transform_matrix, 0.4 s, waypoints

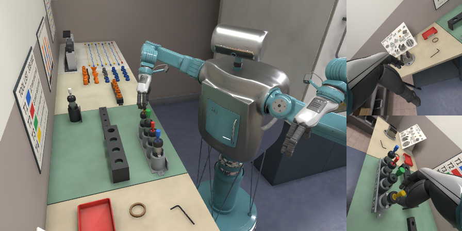R 421 -239 1032, 0 0 -100, 82 58 0, 24, tips 15 27 124, 24 66 126, 7 67 125. L 339 411 1181, 0 0 -100, -100 0 0, 96, tips 15 12 123, 21 -106 124, 4 -106 125. Base. Camera 980 618 1604, -56 -65 -52, -77 63 4
right matrix: -0.579 0.816 0.001 0.421 0.816 0.579 -0.002 -0.239 -0.002 0.000 -1.000 1.032; gripper: 0.024; thumb: 0.015 0.027 0.124; index: 0.024 0.066 0.126; middle: 0.007 0.067 0.125
left matrix: 0.000 -1.000 0.000 0.339 -1.000 0.000 0.001 0.411 -0.001 0.000 -1.000 1.181; gripper: 0.096; thumb: 0.015 0.012 0.123; index: 0.021 -0.106 0.124; middle: 0.004 -0.106 0.125
base: 0.000 0.000 0.000

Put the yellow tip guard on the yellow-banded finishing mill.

right matrix: -0.579 0.816 0.001 0.421 0.816 0.579 -0.002 -0.241 -0.002 0.000 -1.000 1.068; gripper: 0.057; thumb: 0.015 0.009 0.124; index: 0.024 0.084 0.126; middle: 0.007 0.084 0.125
